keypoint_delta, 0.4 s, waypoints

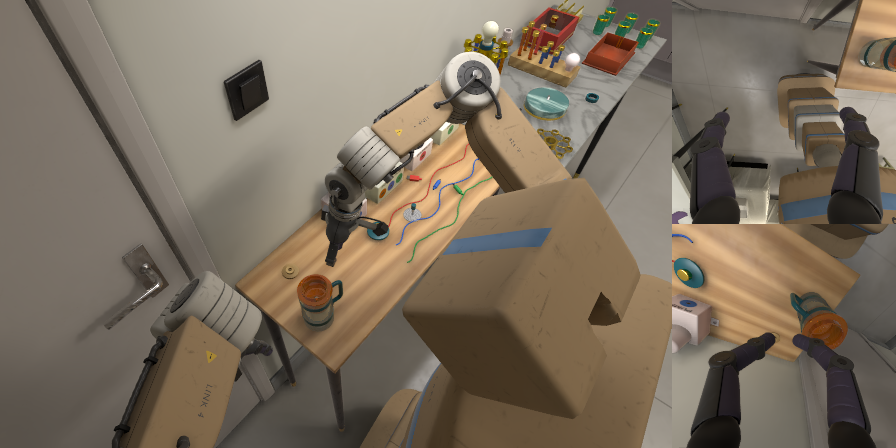R -36 789 537, -15 99 5, -33 -1 -94, 20, tips 0 -18 146, 0 18 147. L -189 709 230, 0 100 0, 56 0 83, 126, tips 0 75 146, 0 -74 147. Base. Camera 985, -4 79 61, 100 5 0

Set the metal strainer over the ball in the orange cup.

R584524613519502500516503492t500501500i500500500 L501499501499501499499501499 B500500500
